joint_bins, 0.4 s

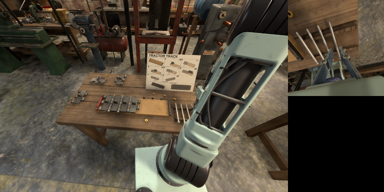R joints 31 24 -9 117 -2 49 -28, 306 -251 75, -20 4 -98, -16 -99 -1, 24. Torso joints 359. Base. Camera -3 129 640, 64 -5 -77, -8 -100 0

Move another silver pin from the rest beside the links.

130 137 128 129 129 118 127 43 128 128 128 128
